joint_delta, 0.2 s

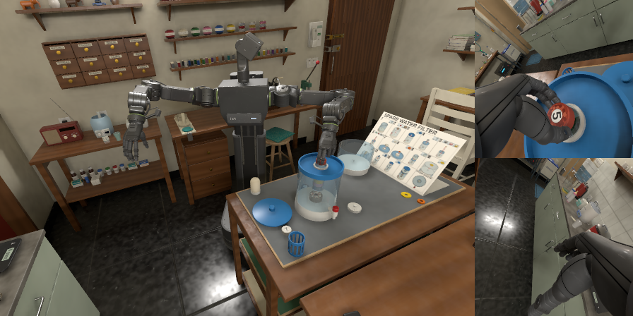R joints 124 57 -117 84 -89 60 -153, 611 -354 1133, 1 0 -100, 100 0 1, 81, tips 13 -10 103, 18 89 104, 3 90 105, -11 90 102, -24 88 86. L joints 67 84 -60 113 82 -62 17, 491 362 1037, -1 -3 -100, -97 24 0, 35, tips 14 -14 105, 20 -61 105, 6 -62 105, -9 -36 47, -18 -35 43. Torso joints 722. Base. Camera 1363 163 1570, -84 -15 -52, -13 99 -7

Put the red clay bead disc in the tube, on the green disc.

L491501495501494512501485t501486498i499507499m500507498r500501500l500500500 B500500500
